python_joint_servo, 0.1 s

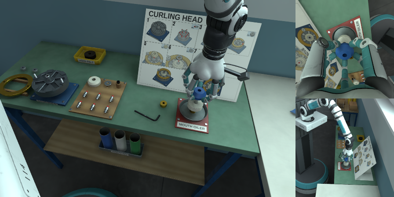R joints 2 49 91 0 40 -143, 642 -17 116, 0 0 -100, -79 62 0, 49, tips 0 -32 147, 31 -10 147, 19 26 147, -19 27 147, -31 -10 147. Torso joints 835. Base. Camera 231 -208 542, 45 49 -75, 76 -65 3
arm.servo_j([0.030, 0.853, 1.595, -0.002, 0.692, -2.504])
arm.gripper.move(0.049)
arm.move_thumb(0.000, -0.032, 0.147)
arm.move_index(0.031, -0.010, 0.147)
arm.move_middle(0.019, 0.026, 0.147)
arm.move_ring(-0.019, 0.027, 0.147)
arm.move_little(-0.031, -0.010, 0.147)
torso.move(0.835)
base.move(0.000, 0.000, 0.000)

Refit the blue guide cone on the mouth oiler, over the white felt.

arm.servo_j([0.031, 0.864, 1.587, -0.003, 0.690, -2.467])
arm.gripper.move(0.034)
arm.move_thumb(0.000, -0.028, 0.145)
arm.move_index(0.026, -0.008, 0.145)
arm.move_middle(0.015, 0.021, 0.145)
arm.move_ring(-0.017, 0.023, 0.145)
arm.move_little(-0.024, -0.007, 0.145)
